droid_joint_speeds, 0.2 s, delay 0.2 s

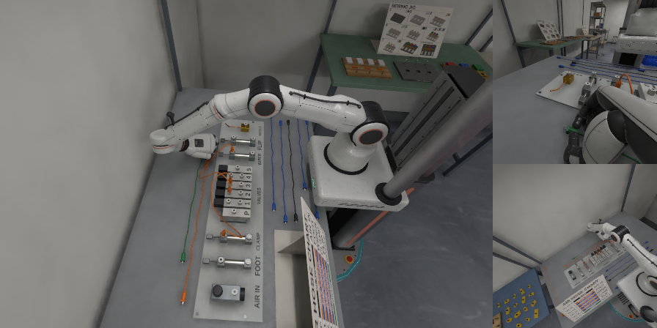R joints -2 70 58 -66 111 160, 641 -153 -2, 7 -54 -84, -99 -13 0, 0, tips 25 49 154, 26 78 156, 9 62 102, -14 57 91, -30 56 82. Torso joints 558. Base. Camera 460 617 903, -2 -60 -80, -100 -5 6

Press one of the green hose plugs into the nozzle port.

[0.13, -0.48, 0.18, 0.14, 0.06, -0.20, 1.00, -0.005, -0.014, 0.006, -0.008, 0.009, 0.006, 0.000, -0.002, -0.007, 0.000, -0.001, -0.011, 0.003, 0.001, -0.006, 0.000, 0.000, 0.000, 0.00]
